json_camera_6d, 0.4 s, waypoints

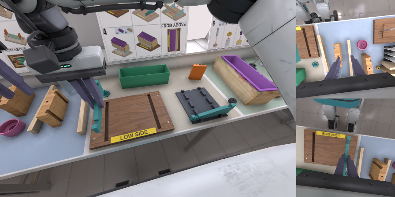R -162 17 328, 0 64 77, -97 17 -14, 11. L -408 -20 324, 0 64 77, -96 21 -18, 42. Base. Head -13 50. Camera 379, 0 -64 -77
{"right": {"position": [-0.162, 0.017, 0.328], "rotation": [0.223, 0.746, -0.628, -0.975, 0.174, -0.140], "gripper": 0.011}, "left": {"position": [-0.408, -0.020, 0.324], "rotation": [0.281, 0.738, -0.614, -0.960, 0.213, -0.182], "gripper": 0.042}, "base": [0.000, 0.000, 0.000], "head": [-0.227, 0.873]}

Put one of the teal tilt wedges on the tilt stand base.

{"right": {"position": [-0.163, 0.049, 0.368], "rotation": [0.231, 0.746, -0.624, -0.973, 0.176, -0.150], "gripper": 0.000}, "left": {"position": [-0.408, -0.020, 0.325], "rotation": [0.280, 0.738, -0.614, -0.960, 0.214, -0.182], "gripper": 0.042}, "base": [0.000, 0.000, 0.000], "head": [-0.224, 0.872]}
